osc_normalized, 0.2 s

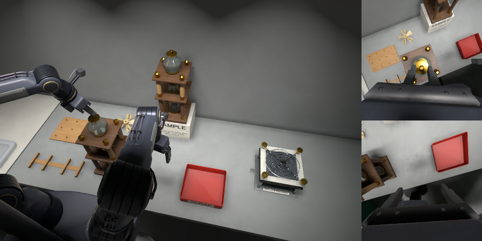R 330 -259 1109, 0 1 -100, -21 -98 -1, 100. L 411 21 1216, 30 -15 -94, -45 -89 0, 30. Base. Camera -118 -473 1887, 63 15 -77, 21 -98 -2

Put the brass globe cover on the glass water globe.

[0.000, 0.000, 0.000, 0.000, 0.000, 0.000, -0.82, -0.014, 0.120, 0.051, -0.013, 0.044, 0.084, 0.46, 0.000, 0.000, 0.000]
